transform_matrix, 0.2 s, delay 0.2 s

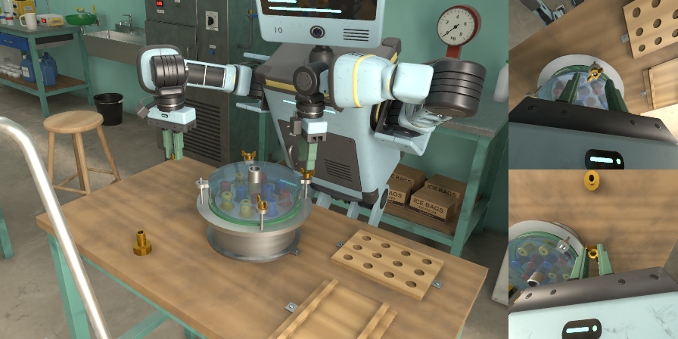R 528 -160 1073, -1 0 -100, 18 -98 0, 17. L 324 100 1059, 0 -1 -100, 61 79 -1, 46. Base. Camera 1208 618 1522, -71 -55 -43, -62 79 1
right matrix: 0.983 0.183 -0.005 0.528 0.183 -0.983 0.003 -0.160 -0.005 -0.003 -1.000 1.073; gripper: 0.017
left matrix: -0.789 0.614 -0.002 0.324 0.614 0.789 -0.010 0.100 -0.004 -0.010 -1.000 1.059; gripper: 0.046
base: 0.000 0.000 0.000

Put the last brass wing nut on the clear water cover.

right matrix: 0.891 0.455 -0.003 0.517 0.455 -0.891 0.008 -0.096 0.001 -0.008 -1.000 1.072; gripper: 0.008
left matrix: -0.992 -0.124 -0.002 0.324 -0.124 0.992 -0.007 0.100 0.003 -0.006 -1.000 1.059
